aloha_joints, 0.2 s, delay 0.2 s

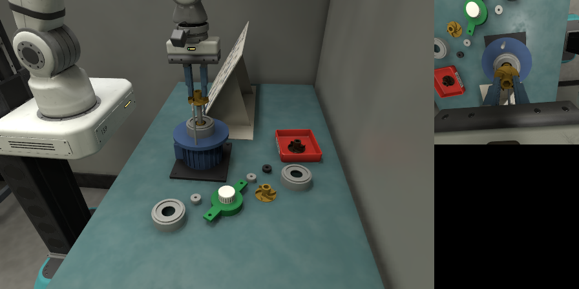R joints 3 10 130 0 40 -93, 434 -20 215, 1 0 -100, -100 0 -1, 22. Torso joints 496. Base. Camera 581 -628 491, -14 81 -57, 99 15 -3
[0.055, 0.166, 2.266, 0.001, 0.704, -1.629, 0.20, 0.496, 0.000, 0.000, 0.000]

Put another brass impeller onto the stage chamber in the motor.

[0.054, 0.211, 2.286, 0.002, 0.638, -1.629, 0.00, 0.496, 0.000, 0.000, 0.000]
